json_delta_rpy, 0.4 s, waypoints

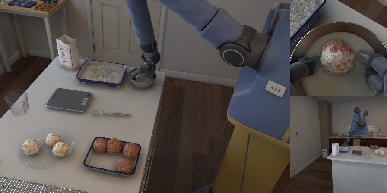R -78 -784 944, -30 -44 -85, -82 57 -1, 70, tips 0 -46 176, 15 46 178, -15 46 178. Base. Camera 1088 -60 1890, -67 -40 -62, -55 83 6

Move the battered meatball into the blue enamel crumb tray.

{"arm": {"position": {"x": -1.8, "y": -6.5, "z": -1.4}, "rotation": {"roll": 1.0, "pitch": -0.4, "yaw": -0.2}, "grip": 0.30, "thumb": {"thumb_x": 0.0, "thumb_y": 12.2, "thumb_z": 0.1}, "index": {"index_x": 0.0, "index_y": -12.9, "index_z": 0.0}, "middle": {"middle_x": 0.0, "middle_y": -12.3, "middle_z": 0.0}}}
